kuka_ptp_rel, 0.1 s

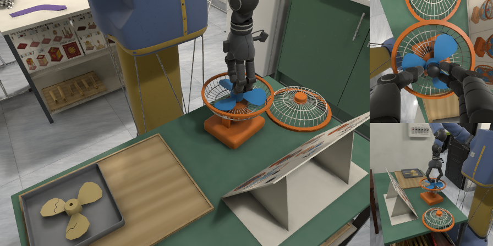R joints 125 16 -119 126 -56 17 -150, 567 17 203, 0 1 -100, 97 -24 0, 35, tips 0 -30 177, 15 28 178, -15 28 178. Torso joints 687. Camera 1140 -468 755, -64 32 -70, 50 87 -5

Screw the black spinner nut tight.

GRIP(34.7)
